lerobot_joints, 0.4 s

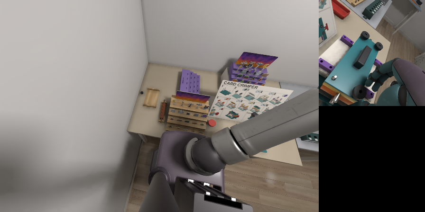R joints 55 48 -4 124 36 -28 -4, 240 -380 114, 0 0 -100, 0 -100 0, 25, tips 15 27 124, 24 67 125, 6 67 125, -10 41 66, -21 39 60. Torso joints 867. Base. Camera 0 163 881, 42 8 -90, 19 -98 0
{"j1.pos": 54.8, "j2.pos": 48.0, "j3.pos": -3.8, "j4.pos": 123.5, "j5.pos": 36.3, "j6.pos": -28.5, "j7.pos": -4.2, "grip.pos": 26, "thumb_x.pos": 15.2, "thumb_y.pos": 26.9, "thumb_z.pos": 124.3, "index_x.pos": 24.1, "index_y.pos": 67.4, "index_z.pos": 125.2, "middle_x.pos": 5.9, "middle_y.pos": 66.6, "middle_z.pos": 125.0, "ring_x.pos": -10.3, "ring_y.pos": 40.6, "ring_z.pos": 66.0, "little_x.pos": -21.2, "little_y.pos": 39.2, "little_z.pos": 59.7, "t1.pos": 867.1, "forward.pos": 0.0, "left.pos": 0.0, "turn_left.pos": 0.0}

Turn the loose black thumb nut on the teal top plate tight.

{"j1.pos": 45.1, "j2.pos": 48.5, "j3.pos": -6.2, "j4.pos": 121.3, "j5.pos": 46.9, "j6.pos": -26.3, "j7.pos": -6.9, "grip.pos": 26, "thumb_x.pos": 16.1, "thumb_y.pos": 27.0, "thumb_z.pos": 124.0, "index_x.pos": 23.6, "index_y.pos": 66.9, "index_z.pos": 125.7, "middle_x.pos": 6.3, "middle_y.pos": 66.7, "middle_z.pos": 125.2, "ring_x.pos": -10.3, "ring_y.pos": 40.7, "ring_z.pos": 65.5, "little_x.pos": -21.7, "little_y.pos": 39.0, "little_z.pos": 59.1, "t1.pos": 867.1, "forward.pos": -0.1, "left.pos": 0.1, "turn_left.pos": 0.0}
